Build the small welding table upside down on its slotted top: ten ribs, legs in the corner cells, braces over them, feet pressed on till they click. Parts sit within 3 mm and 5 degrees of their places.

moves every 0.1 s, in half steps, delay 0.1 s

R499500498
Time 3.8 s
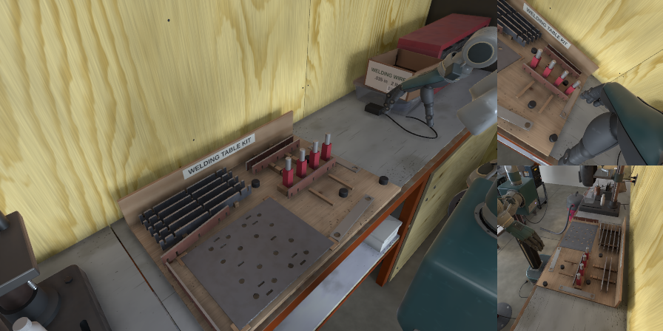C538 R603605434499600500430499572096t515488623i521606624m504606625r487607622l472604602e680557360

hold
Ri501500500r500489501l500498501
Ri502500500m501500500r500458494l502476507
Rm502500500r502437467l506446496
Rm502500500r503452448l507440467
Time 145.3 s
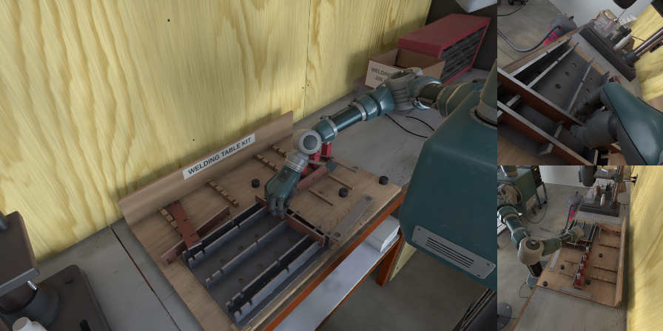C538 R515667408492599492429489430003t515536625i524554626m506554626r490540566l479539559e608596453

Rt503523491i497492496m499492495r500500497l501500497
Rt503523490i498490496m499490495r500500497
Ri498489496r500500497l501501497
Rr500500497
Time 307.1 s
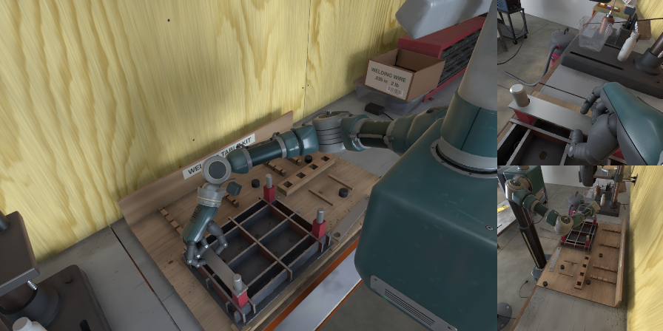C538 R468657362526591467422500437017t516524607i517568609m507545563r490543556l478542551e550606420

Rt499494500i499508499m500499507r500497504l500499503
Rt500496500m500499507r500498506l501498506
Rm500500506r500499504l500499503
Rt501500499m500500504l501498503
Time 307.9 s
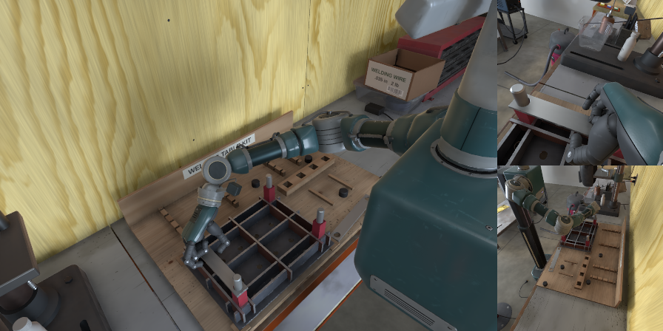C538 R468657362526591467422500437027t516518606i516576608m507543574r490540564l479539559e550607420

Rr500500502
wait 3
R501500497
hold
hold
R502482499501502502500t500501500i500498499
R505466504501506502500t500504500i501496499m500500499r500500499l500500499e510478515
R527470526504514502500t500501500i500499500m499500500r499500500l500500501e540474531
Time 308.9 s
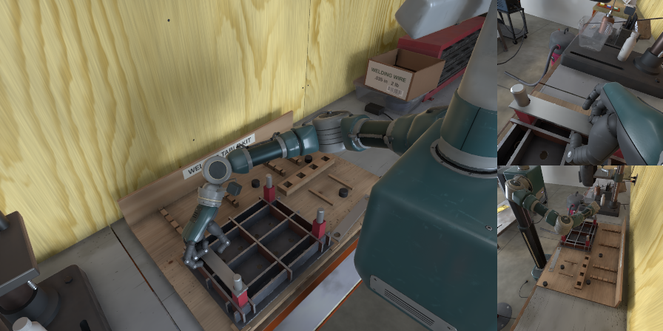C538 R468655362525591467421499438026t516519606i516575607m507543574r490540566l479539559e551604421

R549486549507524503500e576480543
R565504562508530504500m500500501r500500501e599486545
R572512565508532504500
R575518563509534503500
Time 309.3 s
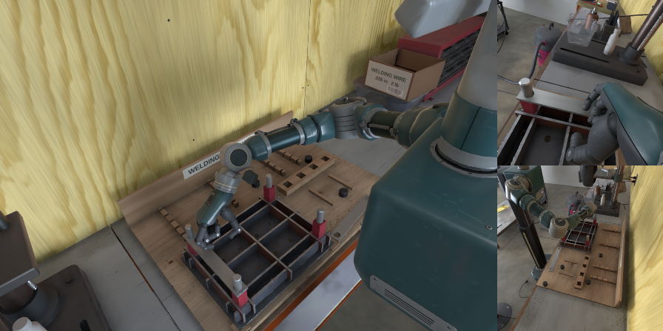C538 R477653372518593468413500451025t516519606i516575608m506543574r490540566l479539560e565601428

R579520561509534503500l500500499
R581520557509534503500
R584518555511534502500
R585518549510532501500
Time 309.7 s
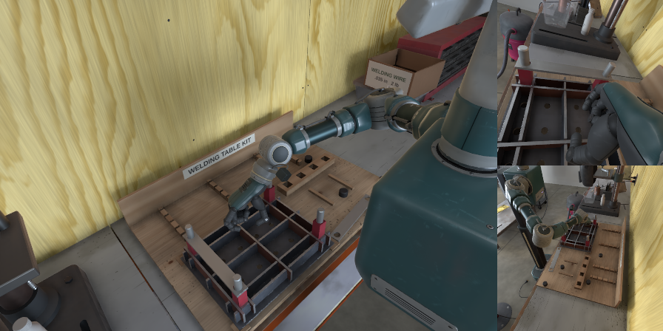C538 R493657386507595471403499475025t516519606i516575608m506543574r490540566l478539560e590599433

R586518546510532501500
R589518544510534501500
R591518540511534498500
R593520535511534498500
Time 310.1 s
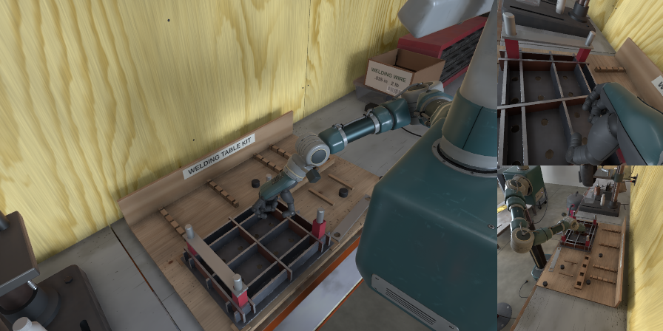C538 R512661397499597477400499499025t516519606i516575608m506543574r490540566l478539559e613596431

R591518533511534498500
R594518529511534498500
R594518526509532496500
R596518522509532496500
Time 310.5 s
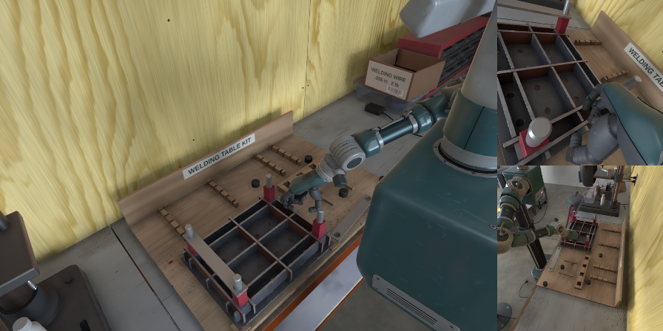C538 R534665406495599486404499528025t516519606i516575608m506543574r490540566l478539559e638587421

R598516521511534495500
R598516517511534495500
R596516515508534494500
R593518513508532494500
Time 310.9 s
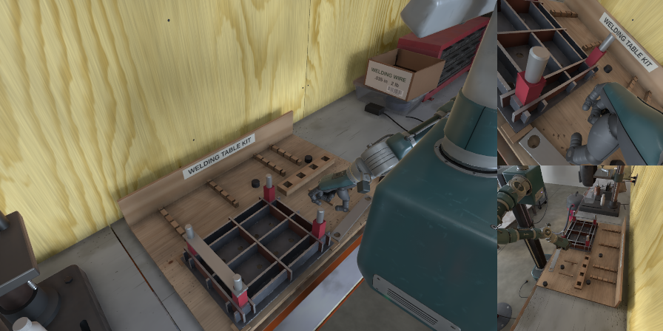C538 R555669411496600494414499550025t516519606i516575608m506543574r490540566l478539559e649575414

R587520512508530494500
R564524506507526496500
R537526502504518495500
R514518500502510496500
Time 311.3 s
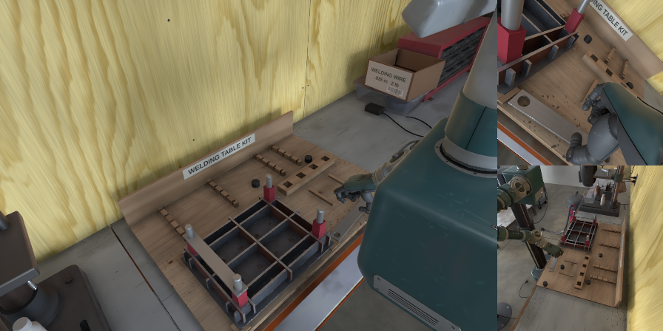C538 R571673414498600499425499566025t516519606i516575608m506543574r490540566l478539559e651570411

hold
R499500498500500500500
hold
R499500498
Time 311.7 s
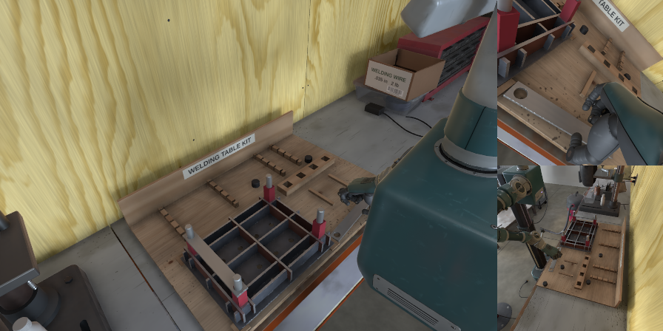C538 R573676414499600500428500569025t516519606i516575608m506543574r490540566l478539559e651572411

hold
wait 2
R497500499
hold
hold
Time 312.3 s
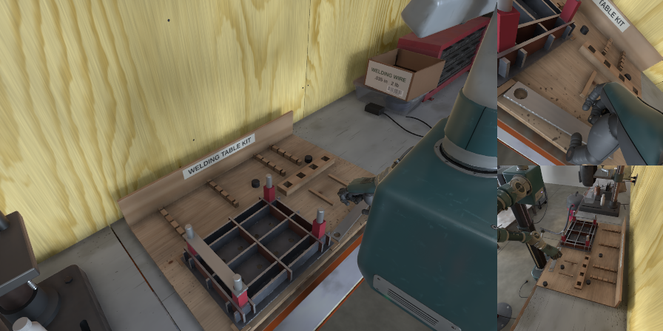C538 R573676415499600500427500569025t516519606i516575608m506543574r490540566l478539559e651572411

hold
R498514497
R497530495502500499500
R497532495
R498524497
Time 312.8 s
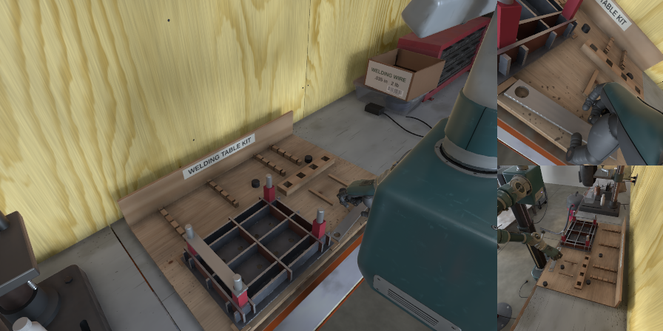C538 R572680414500600500427500569025t516519606i516575608m506543574r490540566l478539559e649576413

R499518498
R499514498
hold
R501502497
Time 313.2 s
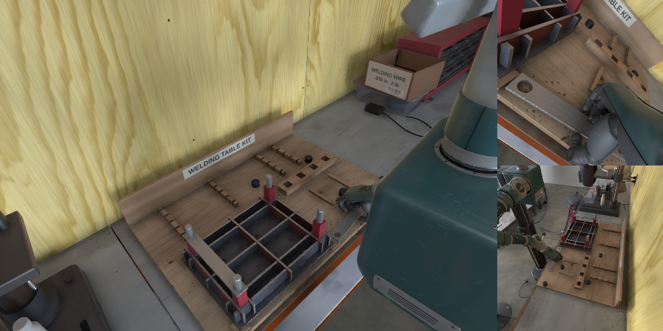C538 R572683414500600500427500569025t516519606i516575607m506543574r490540566l478539559e648578414

hold
hold
Rt501504500i501496501
hold
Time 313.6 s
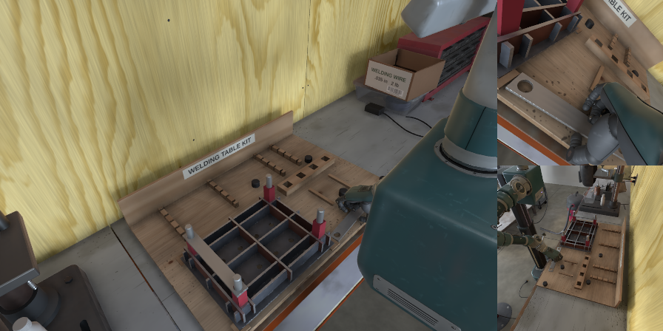C538 R572683414499600501428499569025t516519606i516575607m506543574r490540566l478539559e648578414

Ri500495500
Ri500495500
Rt500501500i500496500
Rt500503500i500496501
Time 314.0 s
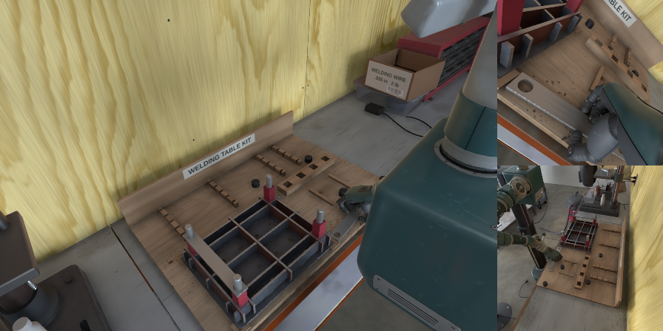C538 R572684414499600500427499569018t517523606i517569607m506543574r490540566l478539559e648578414

Rt500504500i500501500
Rt500501500i500499500
Rt500504498i501495498m500500498r500500497l501500498
Rt501508497i502490496m500500497
Rt501509497i502490496m500500497r500500497l501501497
R499500498t501510497i502489496m500500497r500500497
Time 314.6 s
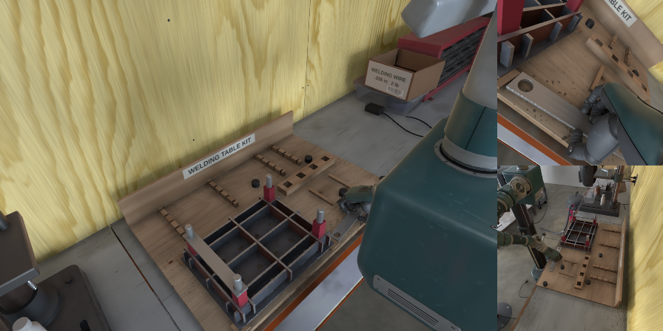C538 R572684414500600500428499569015t517525606i518568607m506543572r490540564l479539557e648578414

Rm500500497r500500497l501500498
Rm500500497r500500497l500500498
Rm500500497r500500497l500500498
R499496498
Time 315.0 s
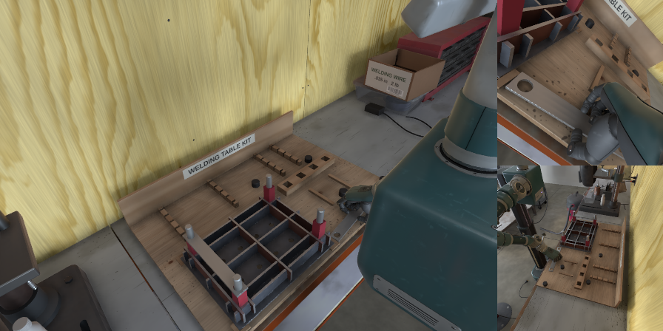C538 R572684414500600500428500569015t517525606i518568607m506543569r490540561l479540555e648578414

R499490498m500500497r500501497l500501498
R499484498498500504500
R499482498492500510500
R500484500486500514500m500501498r500501499l500501499
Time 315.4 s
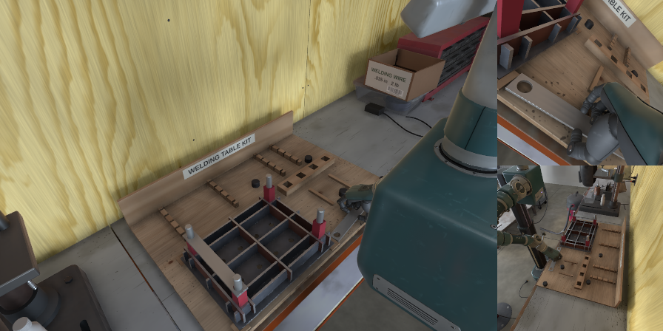C538 R572682414498600499428499569015t518525607i518567607m506544565r490541557l479541552e649575413

R500482500482500519500
R500480500478500522500
R500478500475500524500m500501499r499501499
R500480500477500523500e520480480
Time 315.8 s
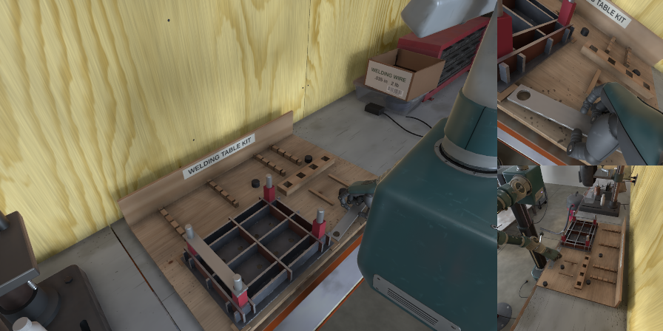C538 R572678414484597484428499569016t518525607i518567607m506545563r490542557l478542551e652569410

R502484499482500519500
R500486500485500517500
R502486499486500512500
R501482502490500507500e531512463
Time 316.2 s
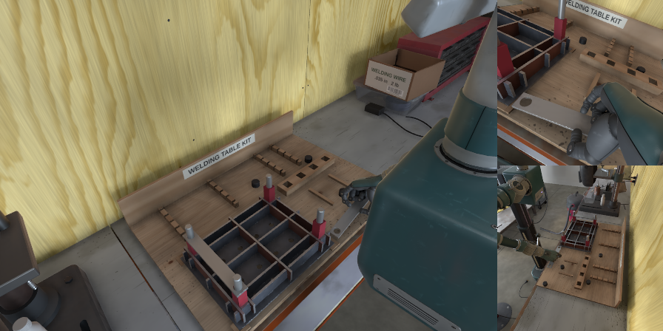C538 R572675414471591471427499569016t518525607i518567607m506545562r490542556l478542551e656568405

R499480498495498503500e537524451
R493480497498500504500
R492480496496500505500
R492480496495498503500
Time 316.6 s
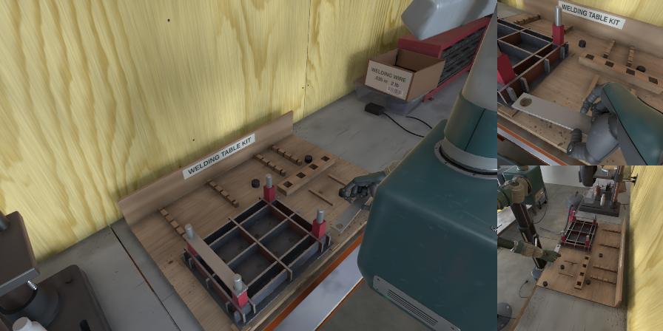C538 R573672414469589467427500568016t518525607i518567607m506545562r490542556l478542551e661571399

R488470496498490504500
R489456498498476501500e523534451
R484444498498466501500e515526468
R477440498498464501500e496502508
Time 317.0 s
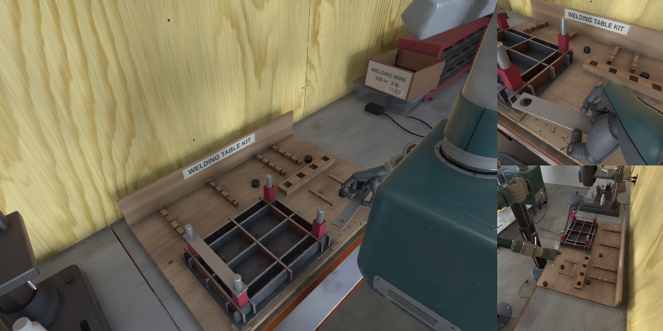C538 R572665414471588461419500559016t518525607i518567607m506545562r490542556l478542551e666577389

R470444498500464500500e481484537
R463448498500462500500e476482547
R455452497498462501500e469492554
R449458495498464501500
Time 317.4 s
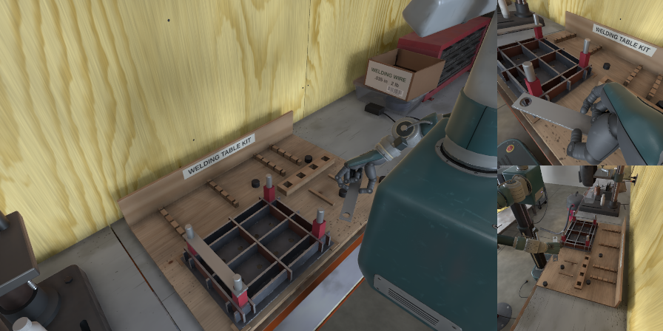C538 R567655413481587455408500538016t518525607i518567607m506545562r490542556l478542551e663574396

R446464495498464501500
R443470494498462501500
R441474494498462501500
R440476492500464500500
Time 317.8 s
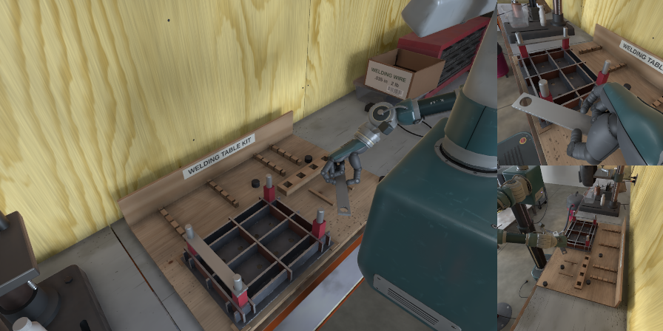C538 R556647412494587450401500511016t518525607i518567607m506545562r490542556l478542551e653574409

R440478492500464500500
R440480492500464500500
R440480492498464501500
R440478489498462501500
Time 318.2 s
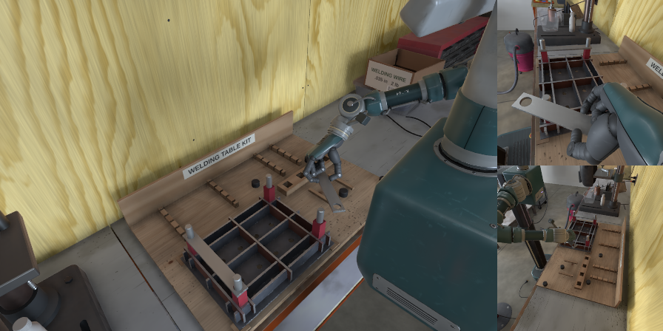C538 R544643411508586450401500483016t518525607i518567607m506545562r490542556l478542551e637574423

R440480489500462500500
R438482490500464500500e405490541
R441490491500464500500
R444502492500464500500
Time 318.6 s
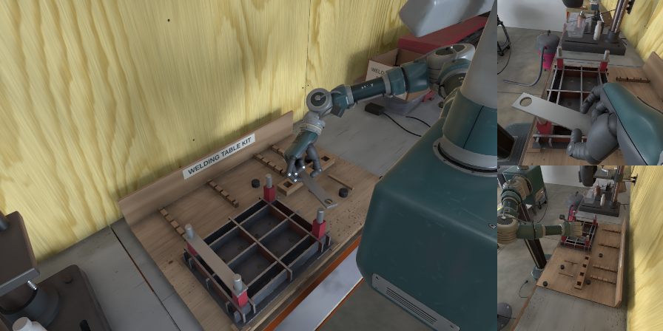C538 R531639410522586454410499457016t518525607i518567607m506545562r490542556l478542551e617573433

R457514490500470500500
R476522492500478500500
R492518496500486500500
Rt501511495i501490496r500501500
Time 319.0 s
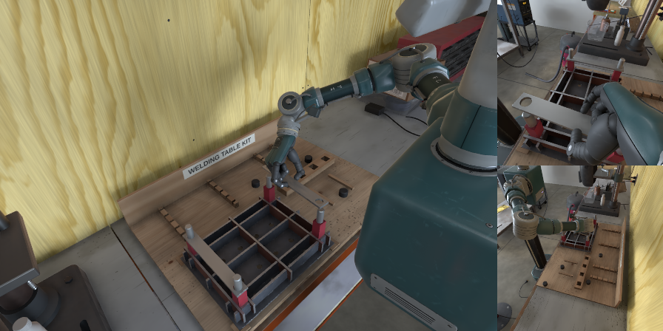C538 R522641409532586459422499438016t518525607i518567607m506545562r490542556l478542551e600574437

hold
hold
R499498496
R501506494504496499500
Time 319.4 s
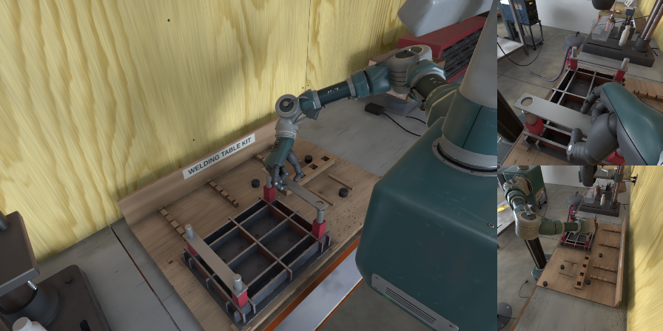C538 R522642409533586460424499436016t518525607i517567608m506545562r490543556l478542551e599575437

R504512495507494500500
R504512495
R502508496
R501510497
